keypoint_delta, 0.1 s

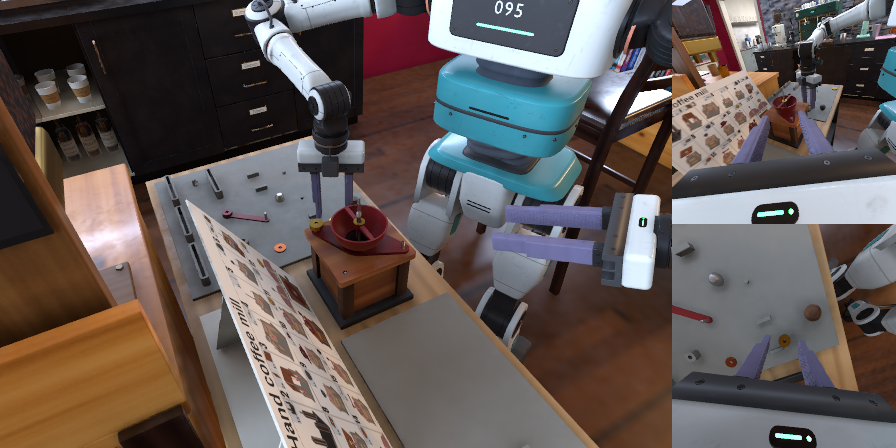R -24 622 746, -1 100 1, 100 1 -5, 51. L 226 417 456, -82 29 49, 51 1 86, 54. Base. Camera 1455, -2 66 75, 100 3 0

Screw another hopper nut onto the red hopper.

R501508499495500501504500500 L500500500 B500500500
